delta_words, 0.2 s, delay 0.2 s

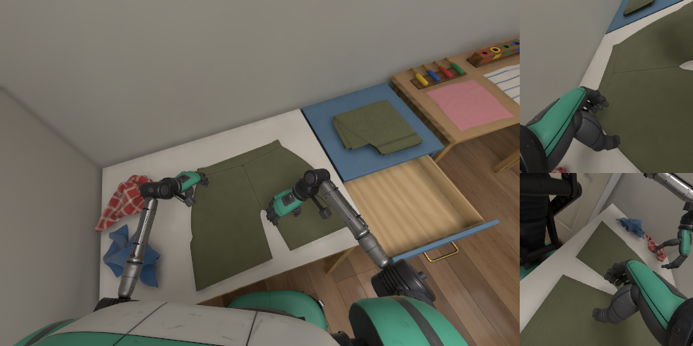R 17 829 308, 1 100 -1, -95 1 -31, 62, tips 15 9 124, 21 85 125, 4 85 125, -12 86 122, -28 88 109. L -301 807 411, 0 100 0, -45 0 -90, 62, tips 15 -8 124, 21 -85 125, 4 -86 125, -12 -86 122, -28 -88 109. Base. Camera 1714, -8 86 51, 100 9 0

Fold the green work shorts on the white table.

R right 1 near 1 tipaway 0 open 1t500500500i500500500m500500500r500500500 L right 1 up 1 near 1 tipaway 0 open 1t500500500i500500500m500500500r500501500l500500500 B522391435
